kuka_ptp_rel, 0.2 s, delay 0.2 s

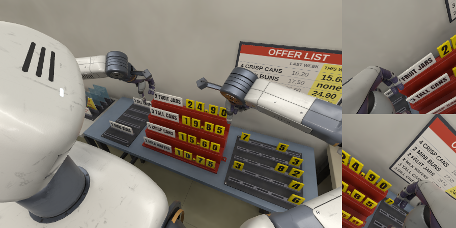R joints 106 50 -95 121 -114 80 -105, 527 -166 1120, 1 0 -100, 100 -2 1, 40, tips 15 19 124, 23 74 125, 6 74 125, -10 41 66, -22 40 58. L joints 103 55 -93 121 65 -77 69, 531 193 1114, 1 0 -100, -100 0 -1, 41, tips 15 -19 125, 24 -75 125, 7 -75 126, -10 -40 66, -22 -39 59. Torso joints 743. Base. Camera 25 -206 1571, 64 37 -67, 44 -90 -8

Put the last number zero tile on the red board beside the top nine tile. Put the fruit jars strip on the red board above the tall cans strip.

R: PTP_REL {A1 0.24, A2 0.14, A3 0.19, A4 0.50, A5 0.20, A6 0.33, A7 0.25}
R: GRIP(41.2)
R: SET_little({little_x -1.0, little_y -0.2, little_z -0.8})
L: PTP_REL {A1 0.12, A2 0.26, A3 0.15, A4 0.45, A5 0.08, A6 -0.20, A7 0.12}
L: GRIP(40.3)
